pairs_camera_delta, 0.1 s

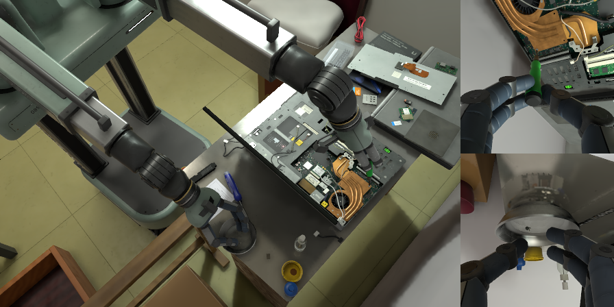R 15 188 802, 68 62 39, 50 -78 38, 20, tips 0 -19 146, 12 18 147, -12 18 147. L 305 8 759, 54 49 68, -18 -72 67, 6, tips 0 11 145, 12 -11 146, -12 -14 146. Camera 828, -10 -48 -87

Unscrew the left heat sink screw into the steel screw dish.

R: position x=+0 y=+0 z=+0 thumb thumb_x=+0 thumb_y=+0 thumb_z=+0 index index_x=+0 index_y=+0 index_z=+0 middle middle_x=+0 middle_y=+0 middle_z=+0 | L: position x=+0 y=+2 z=+3 rotation rx=-4.2 ry=-8.8 rz=-11.4 grip=-6 thumb thumb_x=+0 thumb_y=-16 thumb_z=-7 index index_x=+0 index_y=+8 index_z=-2 middle middle_x=+0 middle_y=+15 middle_z=-6
